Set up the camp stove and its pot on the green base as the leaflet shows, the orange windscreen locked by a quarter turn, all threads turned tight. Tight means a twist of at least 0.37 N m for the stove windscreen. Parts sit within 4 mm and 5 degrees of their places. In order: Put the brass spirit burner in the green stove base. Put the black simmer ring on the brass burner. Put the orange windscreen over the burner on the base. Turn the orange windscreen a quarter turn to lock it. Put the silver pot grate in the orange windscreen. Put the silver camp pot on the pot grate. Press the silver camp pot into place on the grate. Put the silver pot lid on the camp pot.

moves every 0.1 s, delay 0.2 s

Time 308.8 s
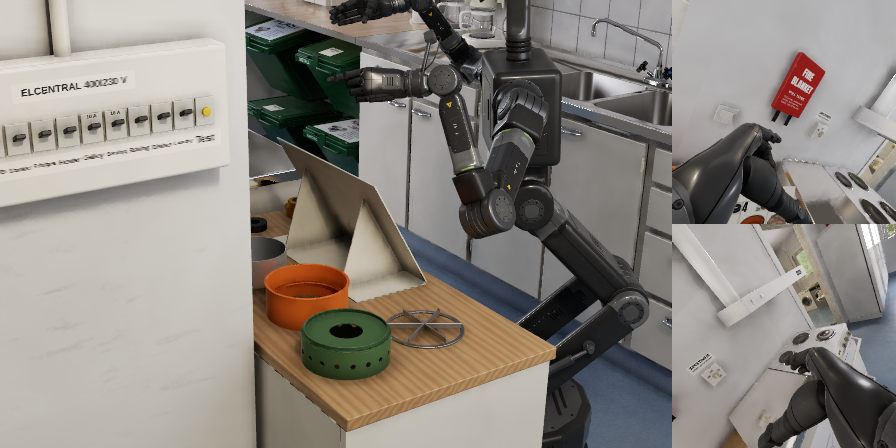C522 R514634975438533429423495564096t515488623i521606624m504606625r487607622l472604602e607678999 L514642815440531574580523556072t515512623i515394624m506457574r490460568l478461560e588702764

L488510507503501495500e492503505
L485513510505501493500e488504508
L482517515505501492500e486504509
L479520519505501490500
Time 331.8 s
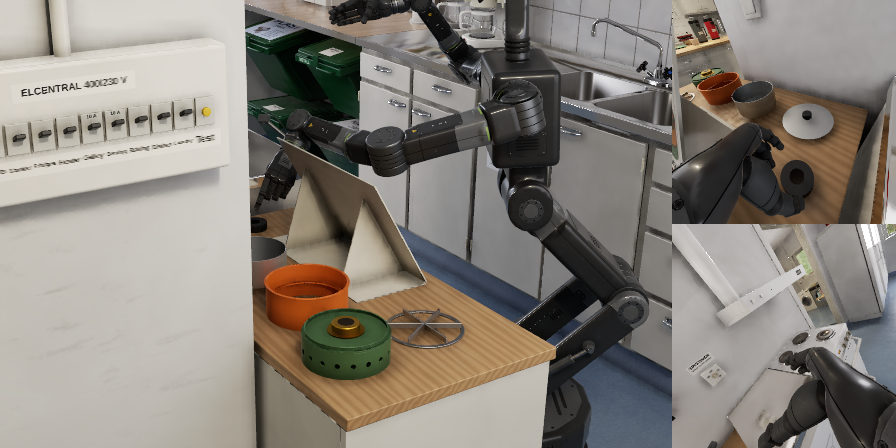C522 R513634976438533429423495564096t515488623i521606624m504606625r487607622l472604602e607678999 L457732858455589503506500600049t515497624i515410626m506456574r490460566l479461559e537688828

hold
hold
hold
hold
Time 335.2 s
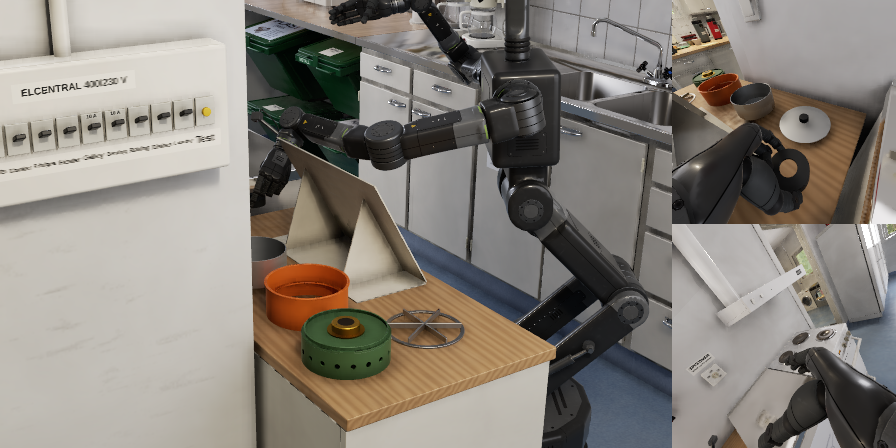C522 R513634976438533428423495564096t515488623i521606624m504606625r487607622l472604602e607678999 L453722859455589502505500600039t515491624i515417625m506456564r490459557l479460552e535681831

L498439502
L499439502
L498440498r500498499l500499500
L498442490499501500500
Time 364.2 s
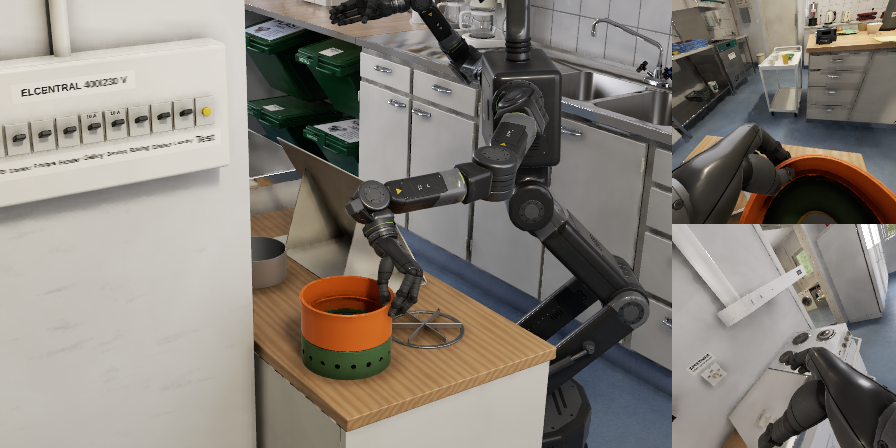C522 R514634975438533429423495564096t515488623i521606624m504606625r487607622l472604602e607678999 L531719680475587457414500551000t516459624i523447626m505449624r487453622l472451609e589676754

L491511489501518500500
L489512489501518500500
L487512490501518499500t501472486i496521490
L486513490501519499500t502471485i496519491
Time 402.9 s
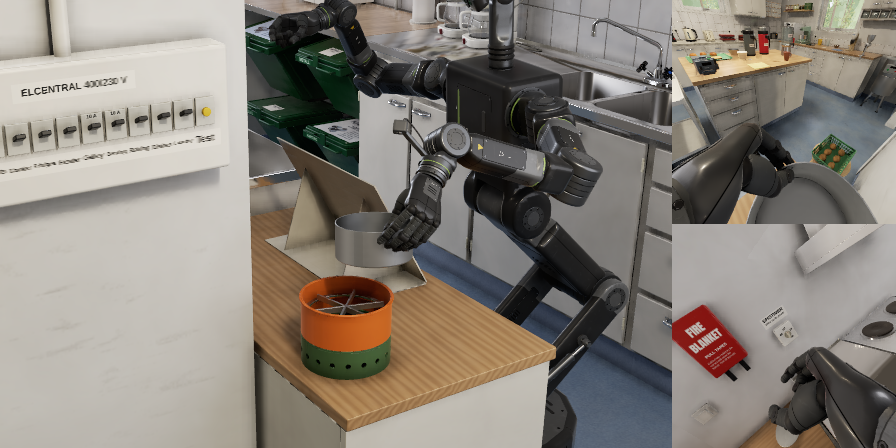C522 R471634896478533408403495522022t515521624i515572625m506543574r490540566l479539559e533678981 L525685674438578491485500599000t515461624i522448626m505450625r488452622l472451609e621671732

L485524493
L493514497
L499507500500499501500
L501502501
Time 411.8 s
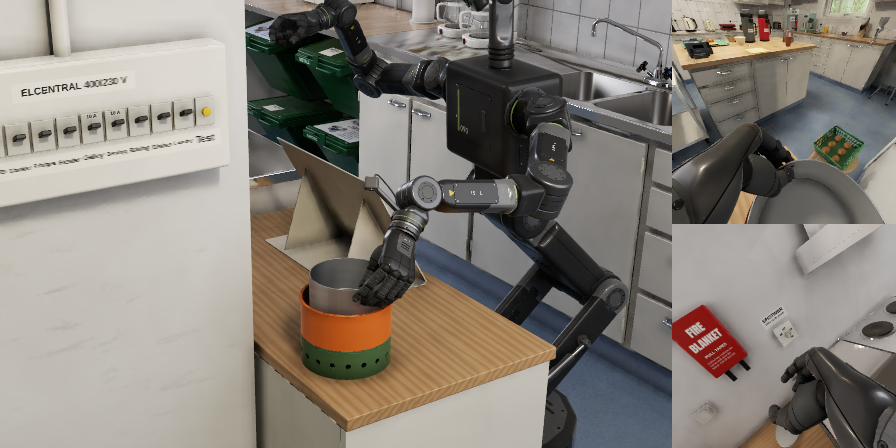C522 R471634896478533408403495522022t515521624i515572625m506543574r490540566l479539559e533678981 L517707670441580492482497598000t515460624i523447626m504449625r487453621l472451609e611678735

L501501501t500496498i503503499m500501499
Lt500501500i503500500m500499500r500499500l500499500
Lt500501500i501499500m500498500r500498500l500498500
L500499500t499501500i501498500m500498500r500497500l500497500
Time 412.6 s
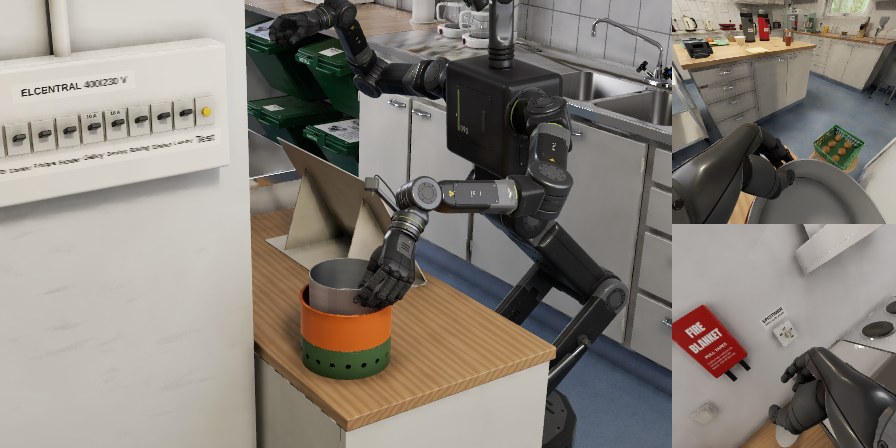C522 R471634896478533408403495522022t515521624i515572625m506543574r490540566l479539559e533678981 L517707670441580492482496598005t515464624i523443626m504446625r487449621l472447609e611678735

Lr500493500
Ll500497500
hold
L501499501499500501500
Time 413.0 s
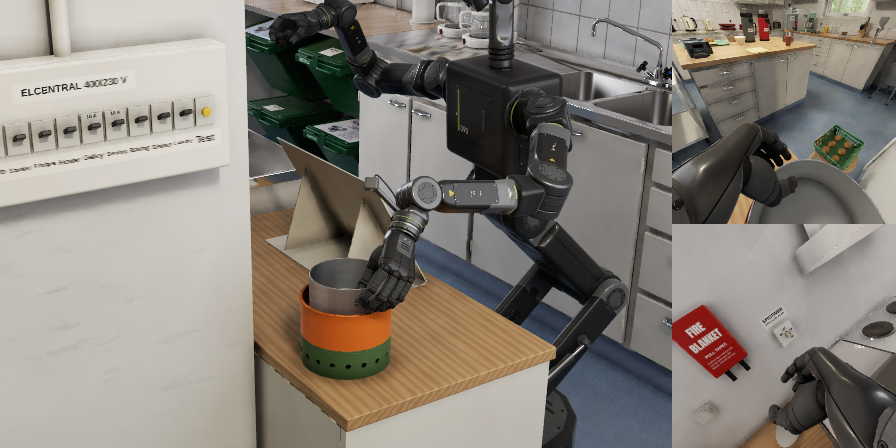C522 R471634896478533408403495522022t515521624i515572625m506543574r490540566l479539559e533678981 L517707670441580492482496598023t515472624i521434625m503434625r487434622l472433609e611678735

L502499502497500502500
L502499502497500502500
L502499501498500502500
L501499501
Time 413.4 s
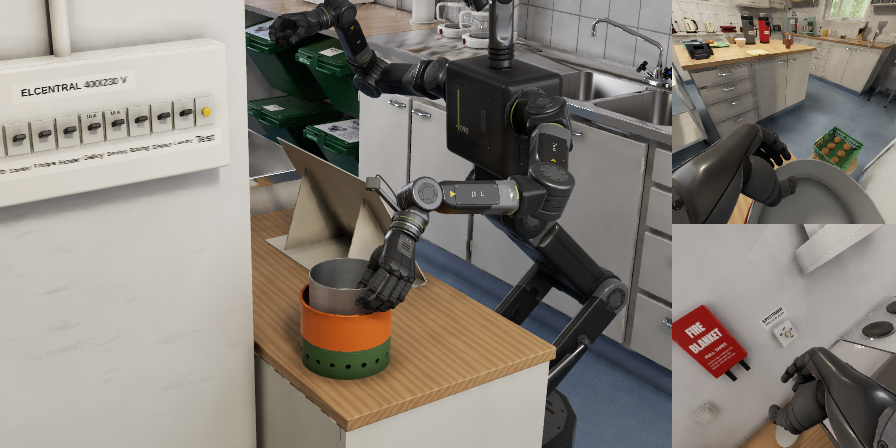C522 R471634896478533408403495522022t515521624i515572625m506543574r490540566l479539559e533678981 L518707670439579490482499598024t515473624i521434625m503434625r487434622l472432609e613679734

L501499501499500501500
hold
hold
hold
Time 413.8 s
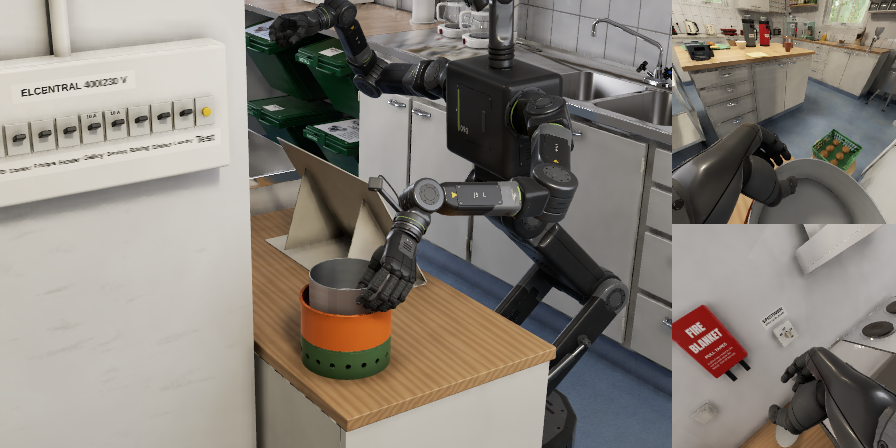C522 R471634896478533408403495522022t515521624i515572625m506543574r490540566l479539559e533678981 L518707671438578489483500598024t515473624i521434625m503434625r487434622l472432609e614679734

Lt500497500i500504500m501504500r500504500l500504500
Lt500496500i500505500m501505500r500505500l500506500
Li500505500m500505500r500505500l500506500
Lt500497500i500505500m500505500r500505500l500506500
Lt499497501i500505500m500505500r500505500l500506500
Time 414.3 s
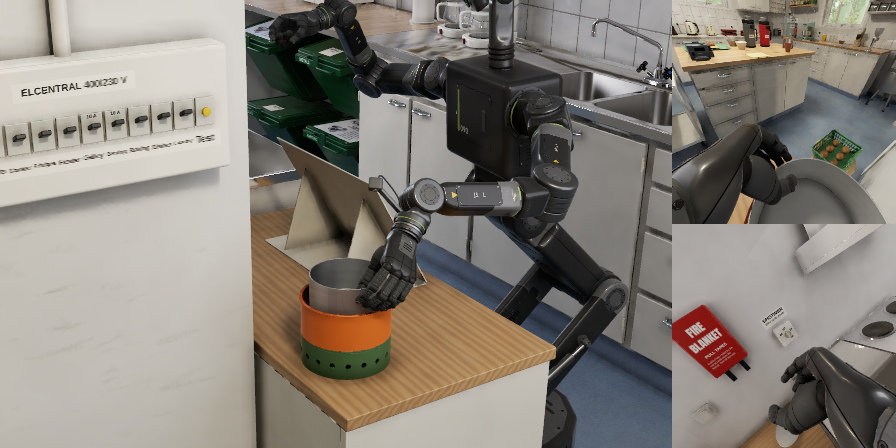C522 R471634896478533408403495522022t515521624i515572625m506543574r490540566l479539559e533678981 L518707671438578489483500598015t516469624i521439625m504439625r487439622l472438609e614679734

Li500505500m500505500r500505500l501506500
Lt500496500i500505500m500505500r500505500l501506500
Lt500494500i500506500m500505500r500505500
Lt500494500i500500499m500505500r500504500
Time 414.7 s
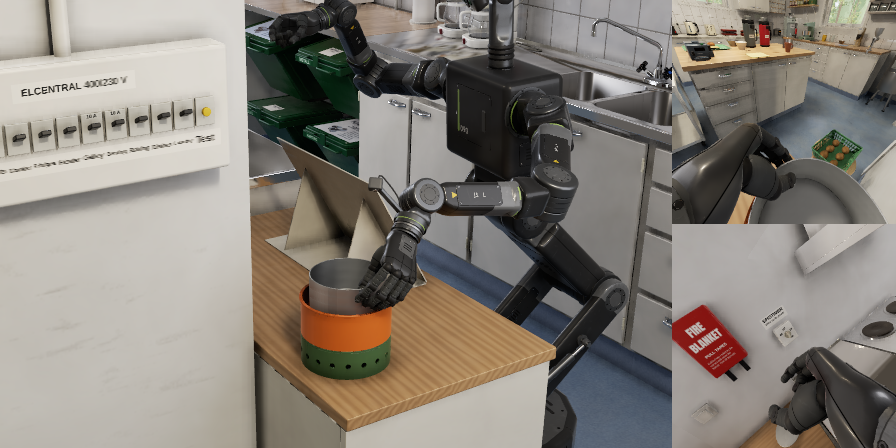C522 R471634896478533408403495522022t515521624i515572625m506543574r490540566l479539559e533678981 L518707671438578489482500598006t515466625i521444626m504445626r487445622l472445610e614679734

hold
Lt501491497i499507498m500502499r500505500l500504500
Lt502480491i499514496m500504496
Lt504471485i498519493m501508495
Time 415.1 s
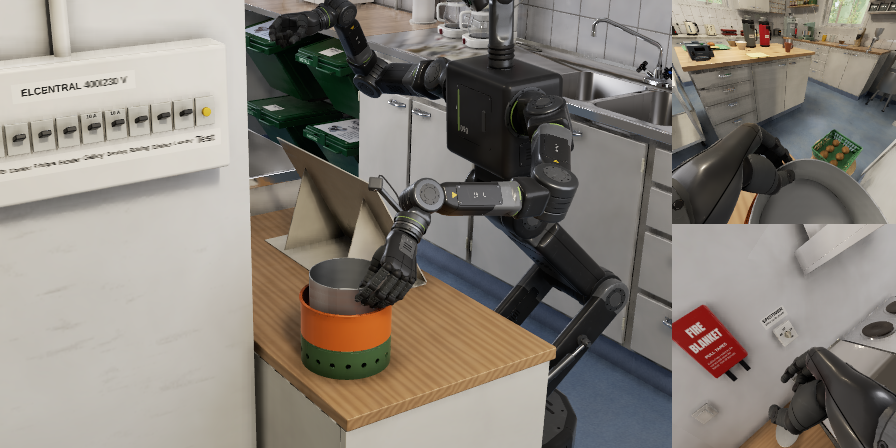C522 R471634896478533408403495522022t515521624i515572625m506543574r490540566l479539559e533678981 L518707671438578489483500598000t515462625i521445625m504448626r487450622l473448610e614679734

hold
Lt502470485i495517492r502506497
Li492515493
hold
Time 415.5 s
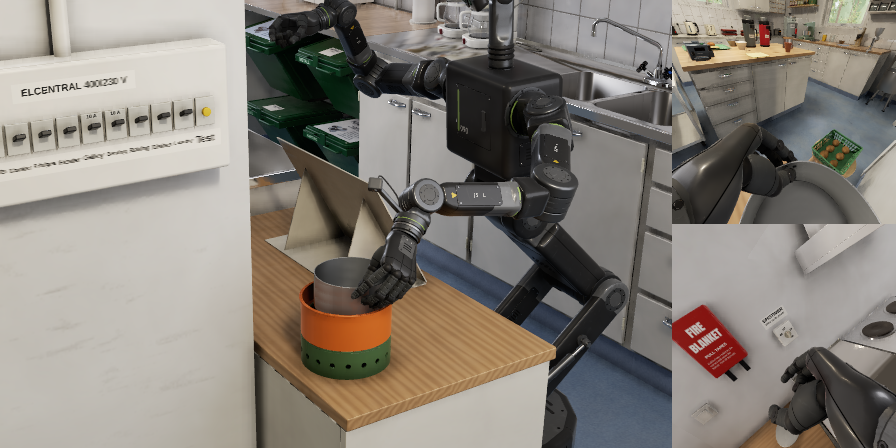C522 R471634896478533408403495522022t515521624i515572625m506543574r490540566l479539559e533678981 L518707671438578489482500598000t518462624i528450625m505450624r487451623l473451610e614679734

hold
L500498500
L499497499
L497496499i501518492r500503498
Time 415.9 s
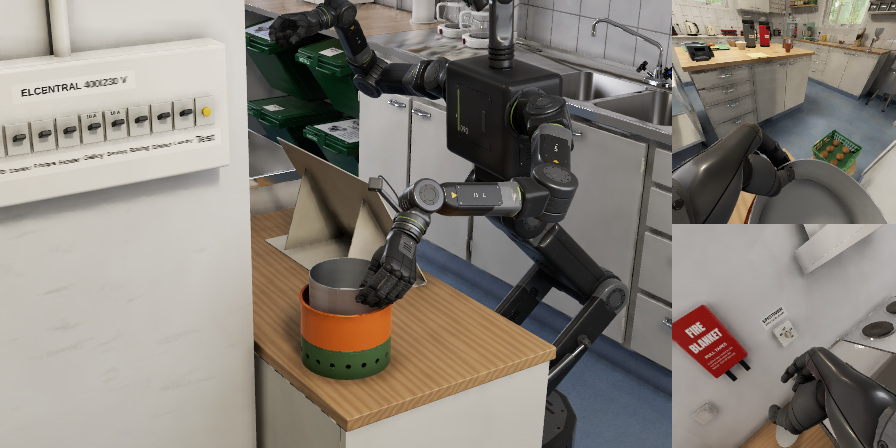C522 R471634896478533408403495522022t515521624i515572625m506543574r490540566l479539559e533678981 L518707670438578489482500598000t516461624i518448626m505450624r488454621l473451610e614679734

L496495498501500500500
L496494498
L496494498
L497496498i498517492m499506497
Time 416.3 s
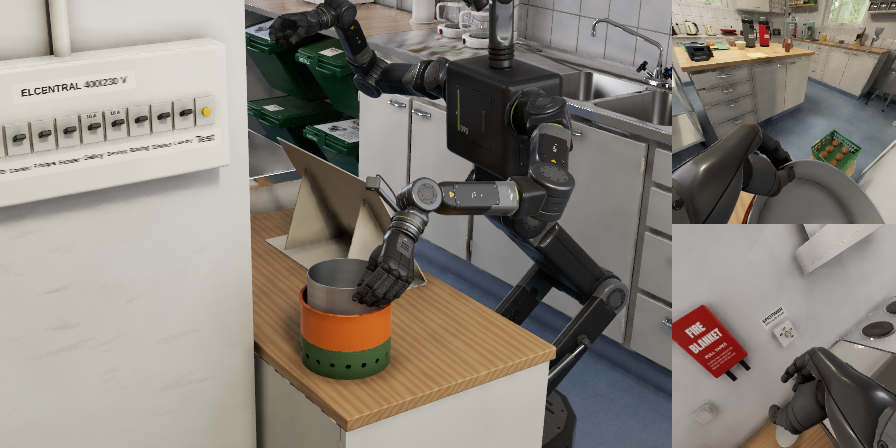C522 R471634896478533408403495522022t515521624i515572625m506543574r490540566l479539559e533678981 L516706670438578490483499598000t516461624i521448626m505450624r487453621l473451610e612679735

L498499499
L500502500
L501504501501500500500t501470485m501505498
L501505501
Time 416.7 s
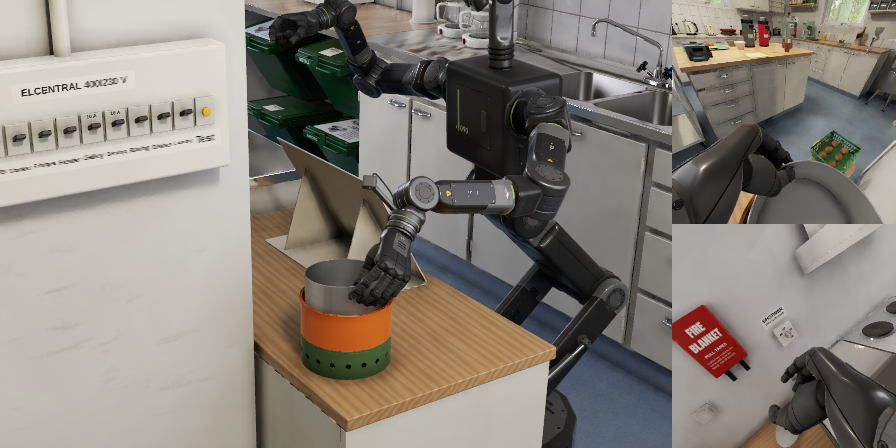C522 R471634896478533408403495522022t515521624i515572625m506543574r490540566l479539559e533678981 L515706669439578490482499598000t516461624i522449626m503450624r487453621l473451610e610679735

L501505500
hold
hold
hold
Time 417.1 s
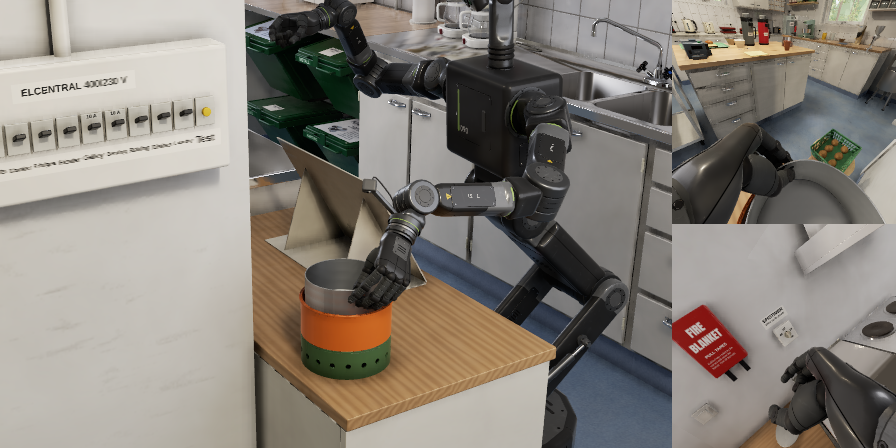C522 R471634897478533408403495522022t515521624i515572625m506543574r490540566l479539559e533678981 L515708669438578490483499598000t517461624i522448626m504450625r487453621l473451610e610679735

L501501500
L502499501
L503498501
L504496501
L504496501t499470486i497518491
L503499501500500500500
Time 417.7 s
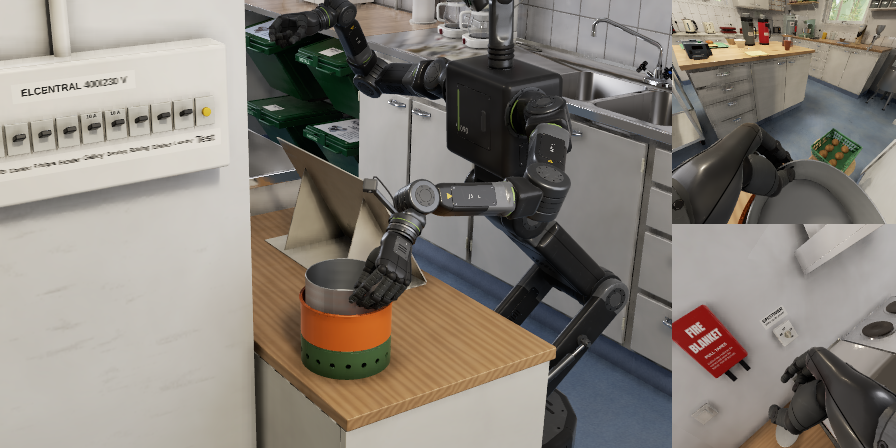C522 R471634896478533408403495522022t515521624i515572625m506543574r490540566l479539559e533678981 L516707669439578490482499598000t517461624i522448626m504450625r487453621l473451610e611679735

L502503501
L501504501
L501504501
L501499500
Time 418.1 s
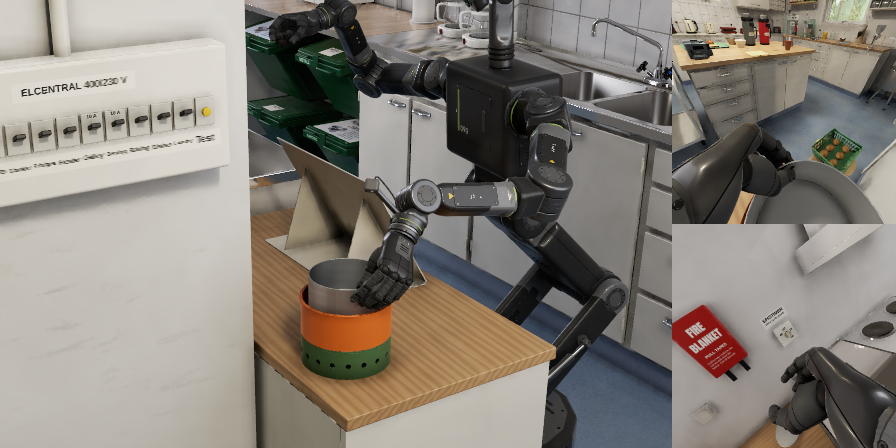C522 R471634897478533408403495522022t515521624i515572625m506543574r490540566l479539559e533678981 L516708669439578490482499598000t517461624i523449625m504450625r487453621l473451610e612679735

L500498500
hold
hold
Li496518491m500504498
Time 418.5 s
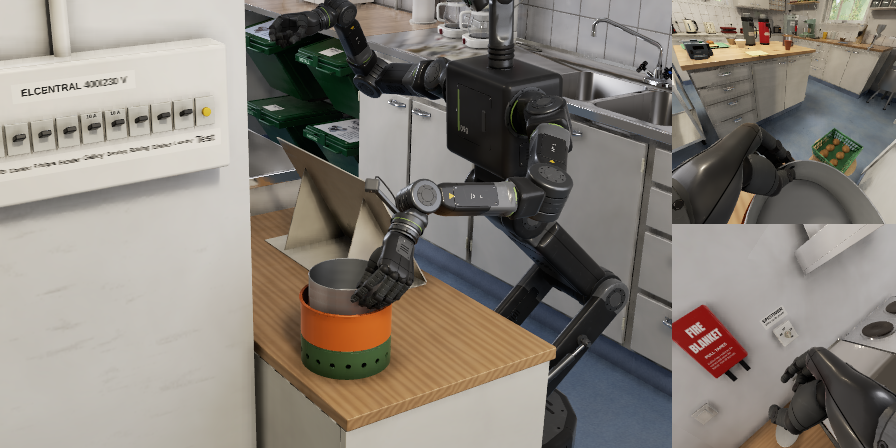C522 R471634896478533408403495522022t515521624i515572625m506543574r490540566l479539559e533678981 L516708669439579490482499598000t517462624i523449625m504450625r487453621l473451610e611679735

hold
Lt498477490i497514494m500503499
L501500500t500492497i500505498m501501499r500501500
L501501500t501501500i501500500m501500500r500499500
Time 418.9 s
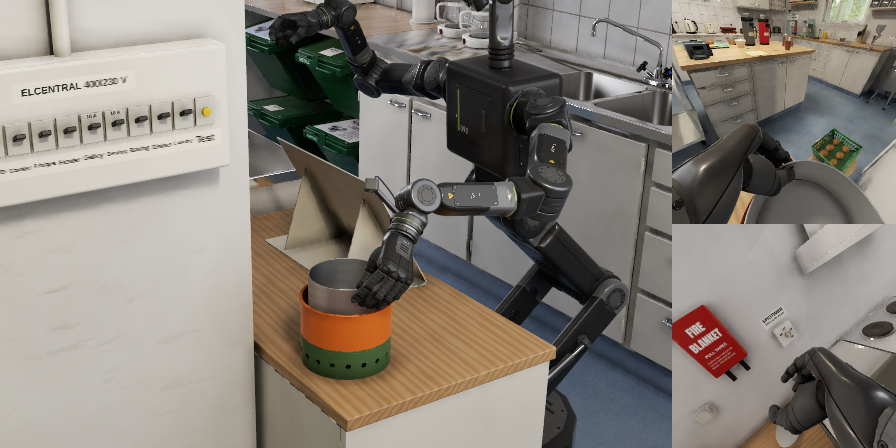C522 R471634896478533408403495522022t515521624i515572625m506543574r490540566l479539559e533678981 L516707669439578490482499598000t516461624i521448626m504450625r487452621l473451610e611679735

Lt501502500i501499500m500499500r500499500l500498500
L500499501i501498500m500498500r500498500l500497500
Lt499502500i501498500m500497500r500497500l500496500
Lt499505500i501493500m500493500r500493500l500493500
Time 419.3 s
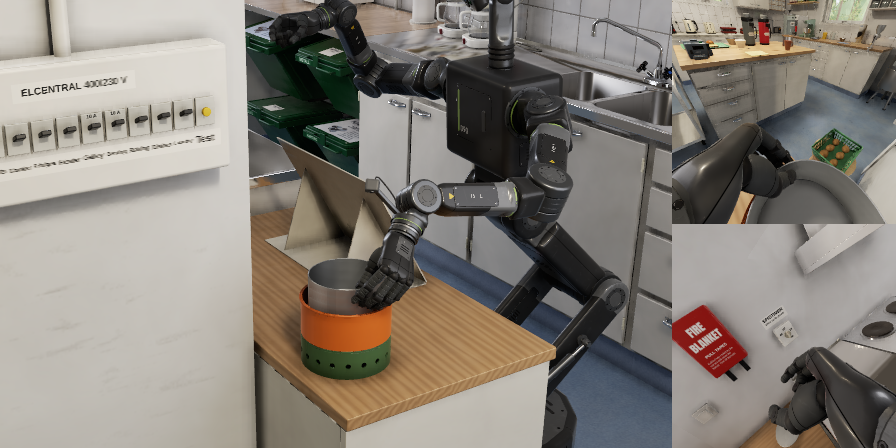C522 R471634896478533408403495522022t515521624i515572625m506543574r490540566l479539559e533678981 L516708669439578490482499598002t517464625i522446626m504448625r487451622l473450609e612679735

Lt499510500i500486500m500489500r500486500l500485500
Lt499506500i499490500m500489501l500489500
L501499500t499503500r501491500
Li499500500m500497500r501495500l500495500
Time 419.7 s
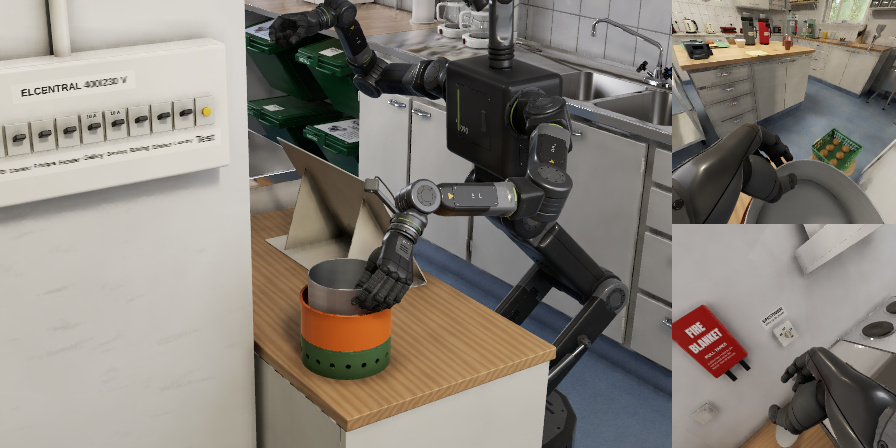C522 R471634896478533408403495522022t515521624i515572625m506543574r490540566l479539559e533678981 L516708670439578490482499598021t516472625i523435626m504437625r487439622l473436610e611679735

hold
Li499500500r500499500
hold
hold
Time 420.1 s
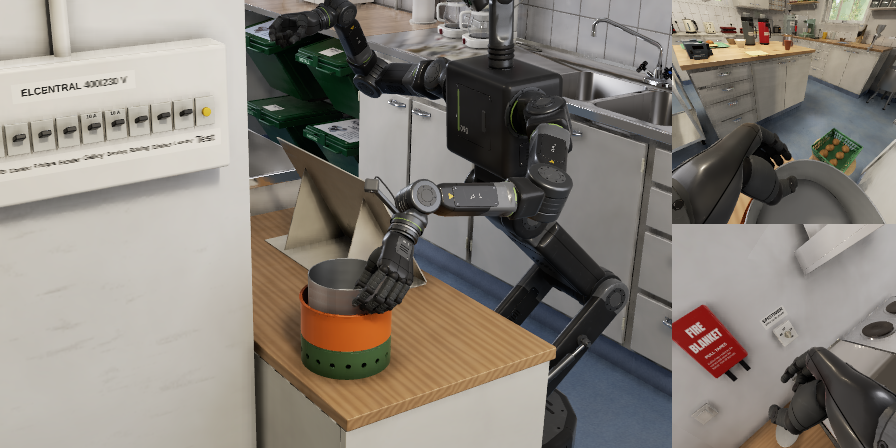C522 R471634896478533408403495522022t515521624i515572625m506543574r490540566l479539559e533678981 L516708669439578490482499598023t515472625i521434626m504435625r488434622l473432610e611679735

L502499500
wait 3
R496508494501499500500 L500490501
R491517487503498500500 L500479500
R485529478506496500500 L500466500
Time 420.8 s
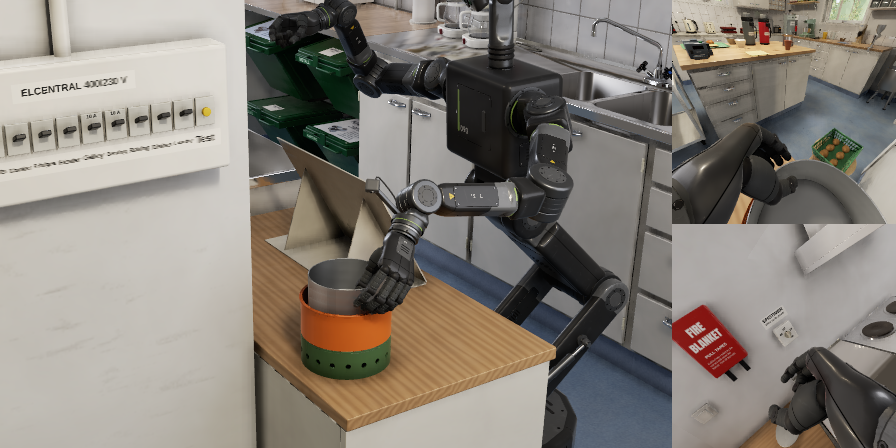C522 R471634896478533408403495522022t515521624i515572625m506543574r490540566l479539559e533678981 L517708669439579490482499598023t515472625i521434626m504435625r488434622l473432610e612679735

R481536473508494500500e492497495 L500461500
R479541470509493500500e482510484 L500463501
R478542468509493500500 L500472501
R478544466509493500500
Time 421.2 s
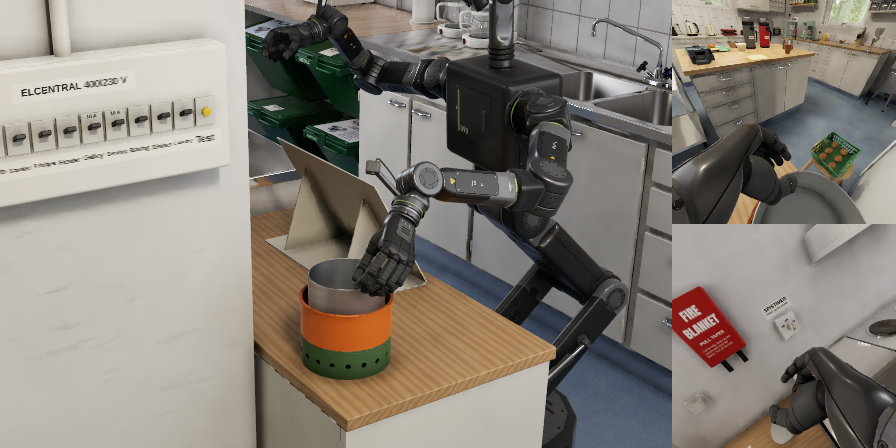C522 R464648886485543411401493514022t515521624i515572625m506543574r490540566l479539559e530678978 L516693669439578490482499598023t515472625i521434626m504435625r488434622l473432610e610674734

R478544466510493500500 L501499500
R478543466510493500500 L501504500
R478542467509493500500 L502503500
R478543467509493500500
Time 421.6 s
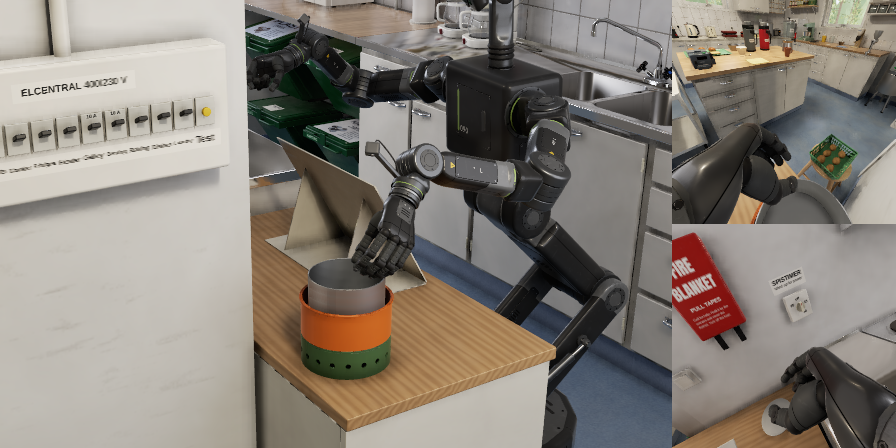C522 R455667872494554416400492502022t515521624i515572625m506543574r490540566l479539559e520687966 L516691669439579490482498598023t515472625i521434626m504435625r488434622l473432610e610673734

R479542468509494500500
R479542468509494500500
R478543468509494500500
R478543467510493501500
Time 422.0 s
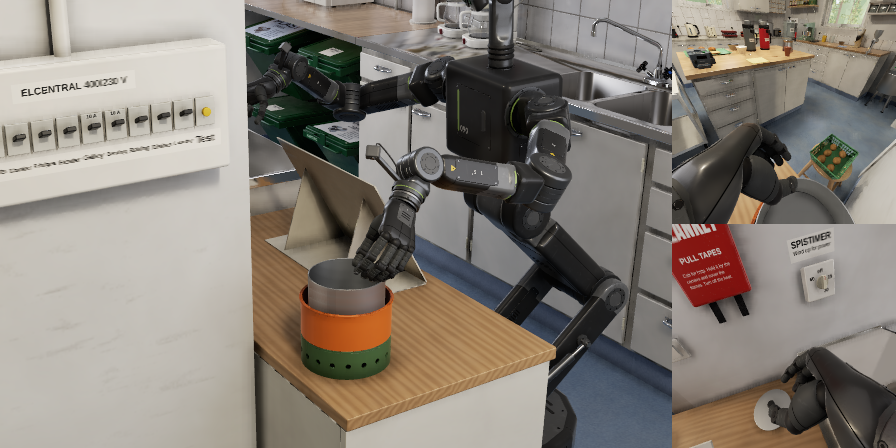C522 R447682860501563423401493493022t515521624i515572625m506543574r490540566l479539559e513694953 L516691669439578490482499598023t515472625i521434626m504435625r488434622l473432610e610674734

R478542467510493501500
R478543467510493500500
R478543468509494500500
R478543467509494500500
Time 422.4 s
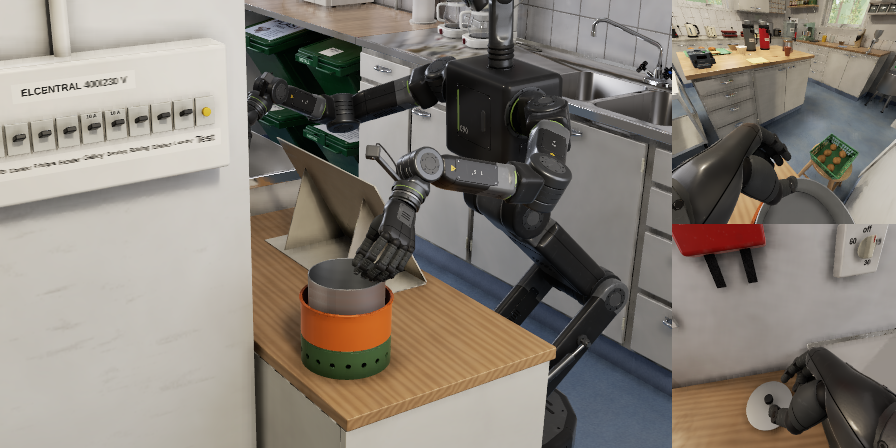C522 R439700847508573432402494482022t515521624i515572625m506543574r490540566l479539559e507696937 L516691669439579490482499598023t515472625i521434626m504435625r488434622l473432610e610674734

R478543467509494501500
R480541470509494501500
R483539474508495500500
R489530482506496500500
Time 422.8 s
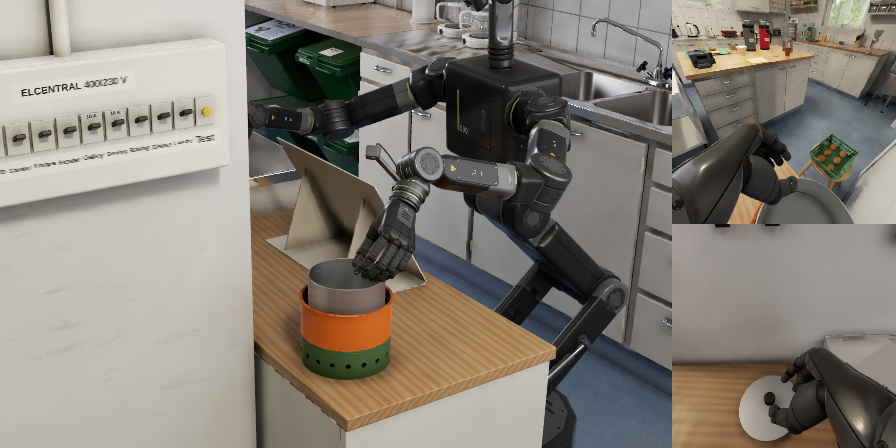C522 R430718834515581443404497472022t515521624i515572625m506543574r490540566l479539559e504695918 L516691669439579490482498598023t515472625i521434626m504435625r488434622l473432610e610674734

R496521490504498500500
R499511497502499501500
R501506500
hold
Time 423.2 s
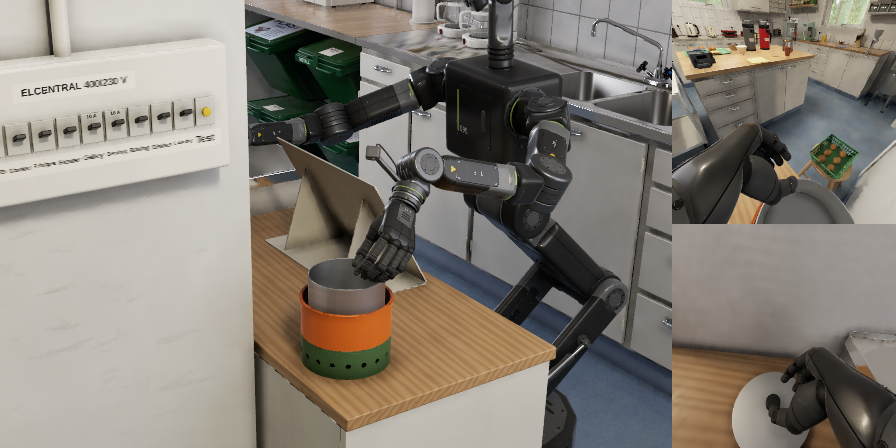C522 R426730827518585451406500466022t515521624i515572625m506543574r490540566l479539559e503694907 L516692669439578490482498598023t515472625i521434626m504435625r488434622l473432610e610674734

hold
L500499501
hold
hold
hold
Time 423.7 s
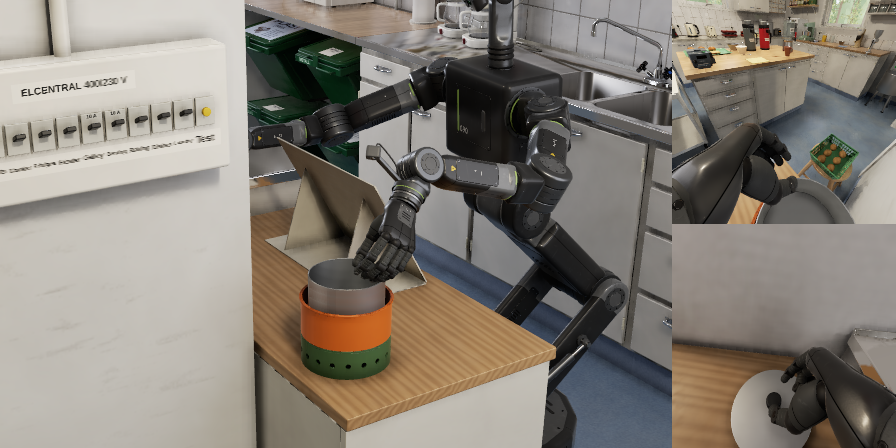C522 R426731827517586451406500466022t515521624i515572625m506543574r490540566l479539559e503694907 L516692669439578490482498598023t515472625i521434626m504435625r488434622l473432610e610674734

R500498502
R501497503 L500497503
hold
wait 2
L498508503499498500500
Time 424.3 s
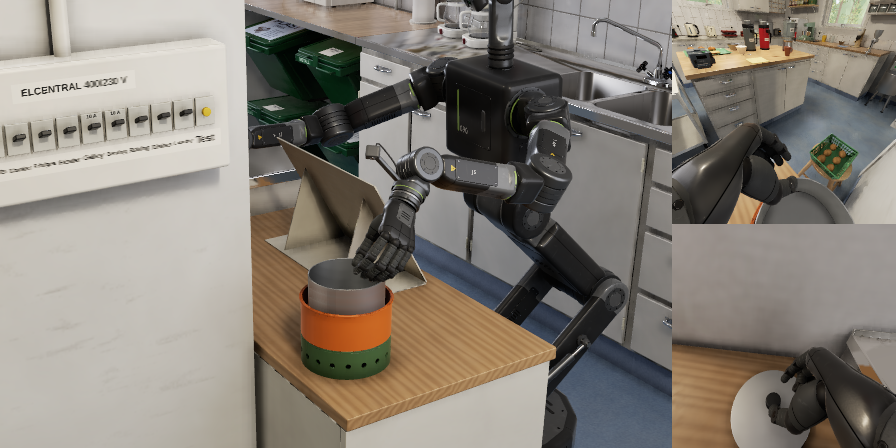C522 R427731827517586451406500466022t515521624i515572625m506543574r490540566l479539559e503694908 L516691669439578490482498598023t515472625i521434626m504435625r488434622l473432610e610674734

L496518504499497500500
L495525505499497501500
L497524504499497501500
L499524504
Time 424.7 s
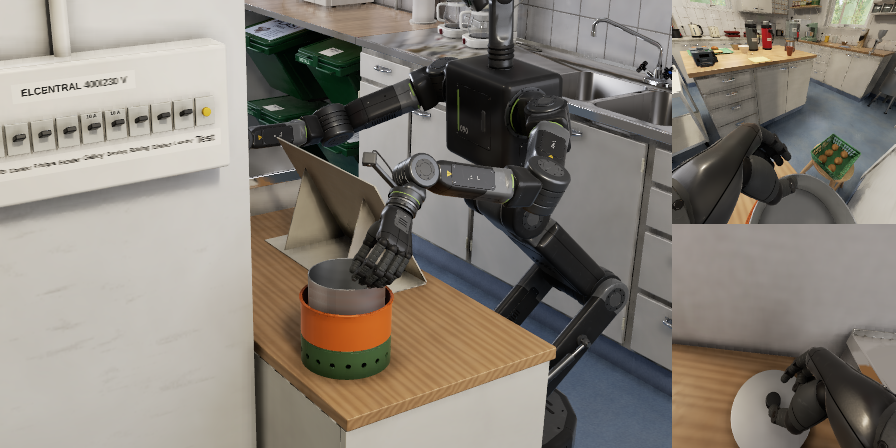C522 R426731827517586451406500466022t515521624i515572625m506543574r490540566l479539559e503694908 L515697670439578488480499598023t515472625i521434626m504435625r488434622l473432610e610676735

L500521503
L500513503
L500506504
L500500505e501497499
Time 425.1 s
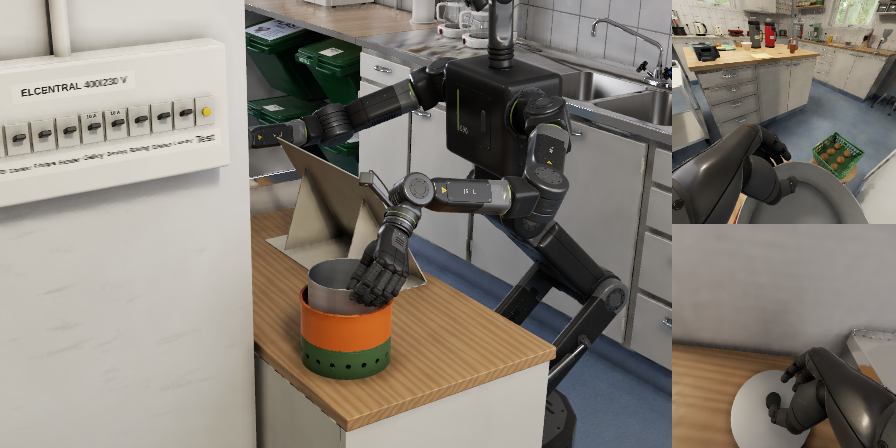C522 R427731827517586451406500466022t515521624i515572625m506543574r490540566l479539559e503694908 L514706671439578486478500597023t515472625i521434626m504435625r488434622l473432610e610680735

L501499505e501497499
L500498505
L500498505
L500498505
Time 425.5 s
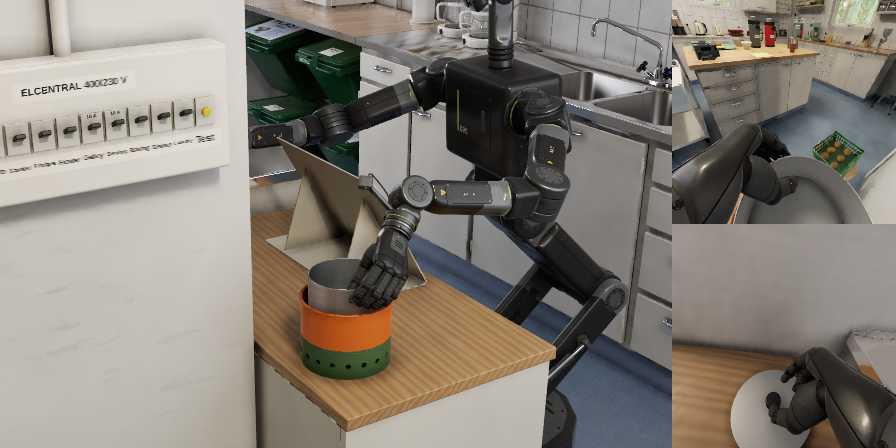C522 R426731827517586451406500466022t515521624i515572625m506543574r490540566l479539559e503694908 L514707672439578486478500597023t515472625i521434626m504434625r488434622l473432610e611680735

L500498504i500501499
hold
hold
hold
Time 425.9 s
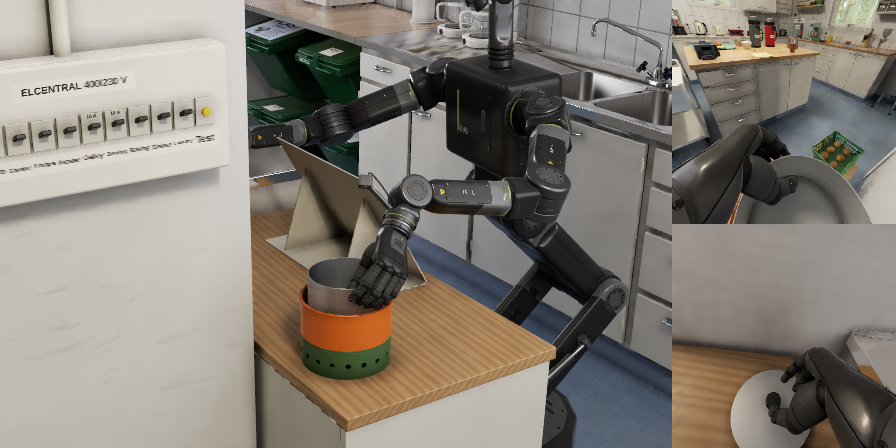C522 R426731827517586451406500466022t515521624i515572625m506543574r490540566l479539559e503694908 L514707673439578486478500597023t515472625i521434625m504434625r488434622l473432610e611680735

R502507500 L501496498
R502515498 L502492495i500501500
R503522496 L502483495
R502520495500500500500 L501474498
R502517497 L501468501
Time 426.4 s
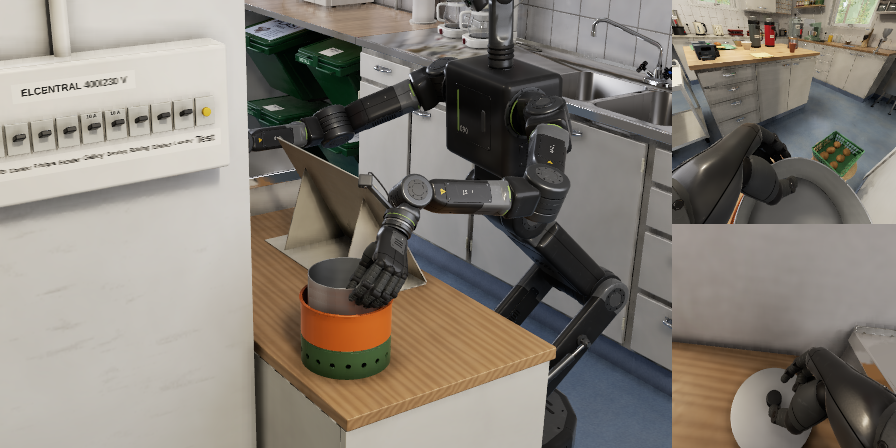C522 R427735826517586451406500466022t515521624i515572625m506543574r490540566l479539559e504696906 L514705672439578486478500598023t515472625i521435625m504434625r488434622l473432610e610679735

R502511499t500503500i500497500 L501468502i500499500
R502506501t500505500i500495500 L501476502
R501502501i500495500 L500484502
Rt500504500i500495500 L500492501
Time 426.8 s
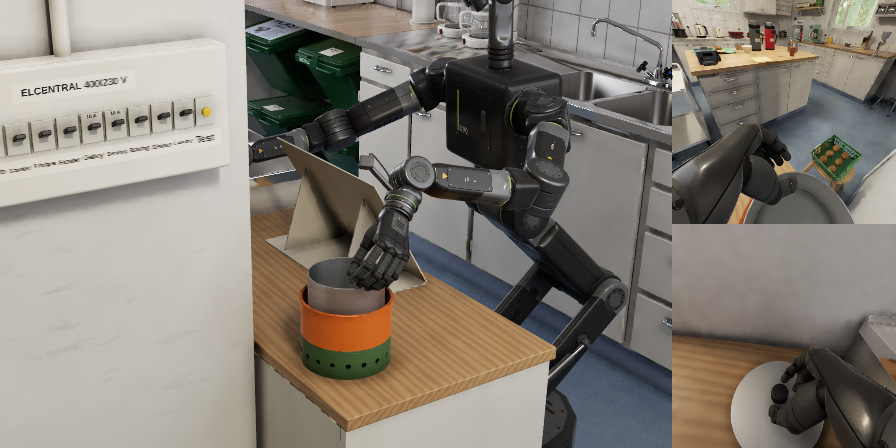C522 R427741825518586452406500466020t515522624i515571626m506543574r490540566l479539559e505697904 L514694671439578486478500598023t515472625i521435625m504434625r488434622l473432610e609675735

Rt500504500i500499500 L500495501
R501499501
Rt500501500i500497499
Rt500506499i501490498m500500498r500500499l500500499
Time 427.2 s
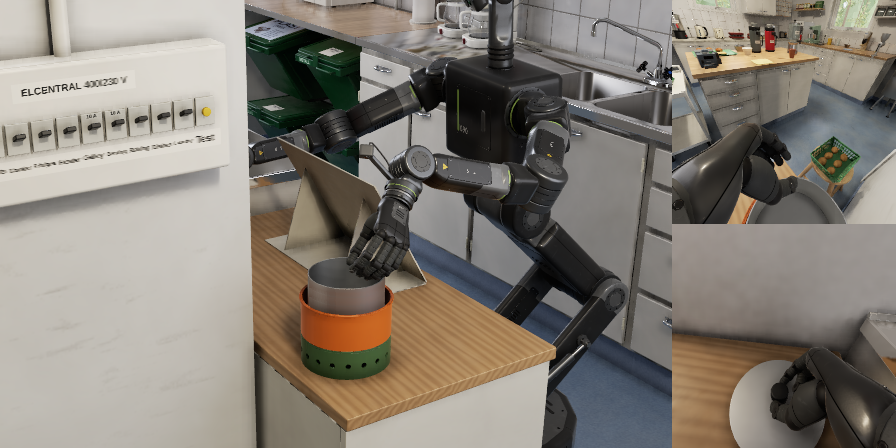C522 R427742824518586452406500466013t515527624i515567626m506543574r490540566l479539559e505697903 L514692671439578486478500598023t515472625i521434625m504434625r488434622l473432610e608674735

Rt501511497i502486496m500500497r500500497l500500497
Rt501514496i502486496m500500497
Rt501514496i502486496m500500497r500500497l500500498
Rm500500497r500500497l501500498
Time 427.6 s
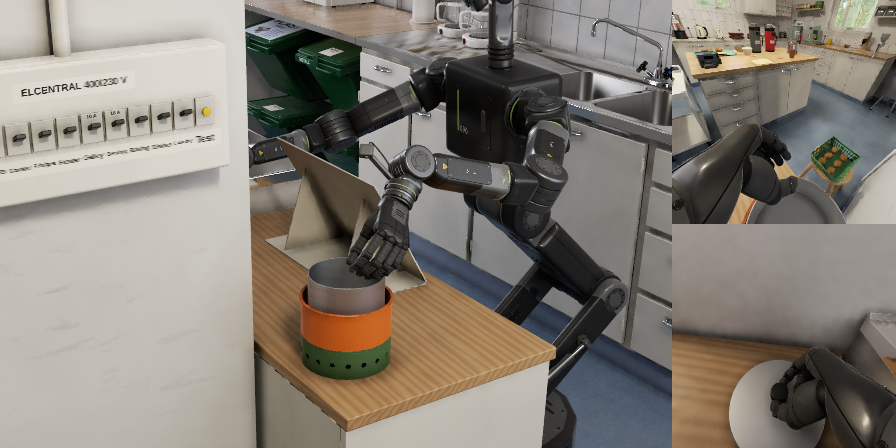C522 R427742825518586452406500466011t516528624i516565625m507544571r490540563l479540556e505697903 L514691671439578486478500598023t515472625i521434625m504434625r488434622l473432610e608674735

R502492501m500500497l501501498 L501496502
R503481500500501500500m500500497r500500497l500501498e499499503 L501492502
R506467499500503500500
R513455497500506500500m500500497r500501497l500500498 L501498501
R519448495500509500500 L501503501
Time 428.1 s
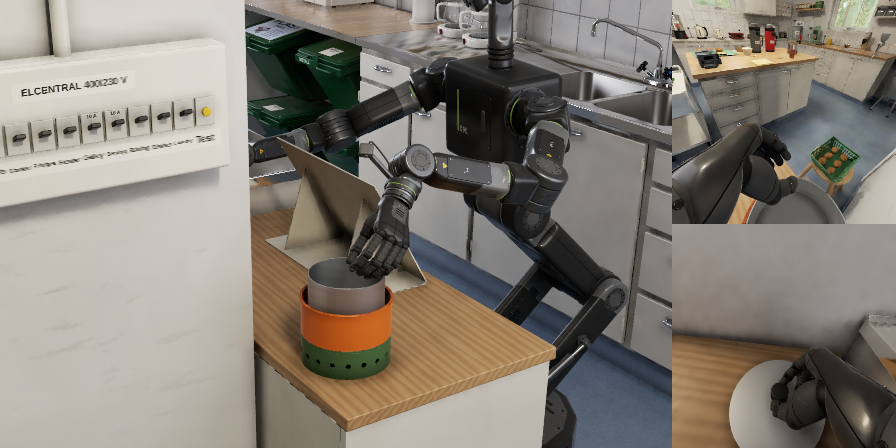C522 R428738824517586452406500467011t516528624i516565625m507544567r491540560l479540554e505697906 L514690671439578486478500597023t515472625i521434625m504434625r488434622l473432610e608674735

R522444493500510500500m500500497r499501498l500501498 L501503501
R522444493500510500500
R522444492500510500500e495486498
R522444492500510499500m500501499r500501499e495485493
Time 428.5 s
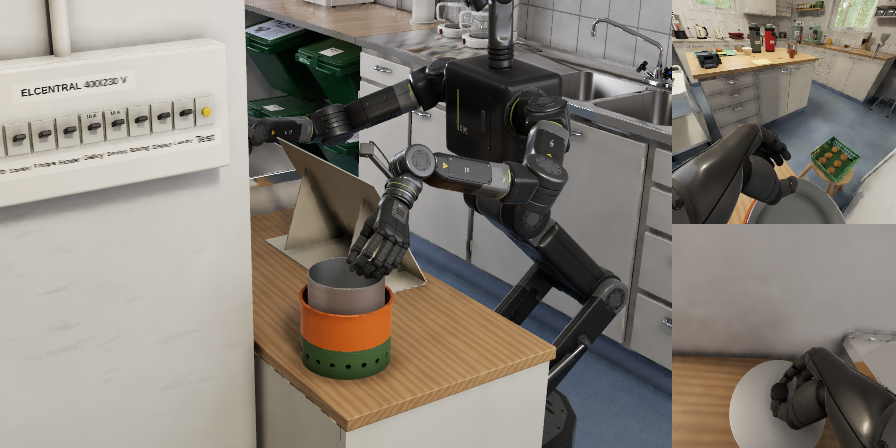C522 R435718822511586450402500479011t516528624i516565625m507544564r490541557l479541552e502693912 L514691671439578486478500598023t515472625i521434625m504434625r488434622l473432610e608674735

R522443492500510499500 L500499502
R522443493500510500500
R522443492500510500500
R522446492500510500500
